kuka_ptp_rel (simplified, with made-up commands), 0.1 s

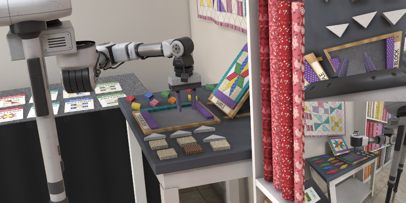R joints -74 89 83 127 87 97 38, 612 73 69, -1 0 -100, -100 1 1, 42. Torso joints 573. Base. Camera 178 -1639 619, 17 94 -28, 97 -20 -9

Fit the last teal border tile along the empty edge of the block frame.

PTP_REL {A1 4.19, A2 0.23, A3 0.35, A4 -3.96, A5 0.32, A6 -0.48, A7 0.20}
